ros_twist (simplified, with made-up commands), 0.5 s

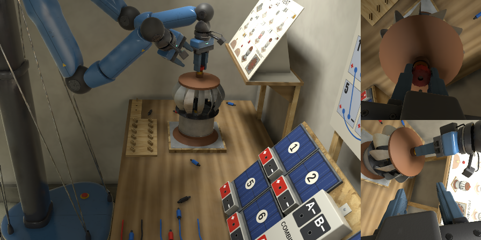R 566 -160 448, 52 62 -59, 48 36 80, 52. L 648 -2 345, 0 0 -100, 75 66 0, 29. Base. Camera 451 -1423 893, 8 87 -49, 100 -6 4

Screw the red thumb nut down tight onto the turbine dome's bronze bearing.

right_twist: {linear: {x: 0.000, y: 0.000, z: 0.000}, angular: {x: 0.00, y: 0.00, z: 0.00}}
right_gripper: {position: 0.052}
left_twist: {linear: {x: 0.001, y: 0.001, z: 0.000}, angular: {x: -0.01, y: 0.01, z: -2.09}}
left_gripper: {position: 0.000}
cmd_vel: {linear: {x: 0.000, y: 0.000}, angular: {z: 0.000}}
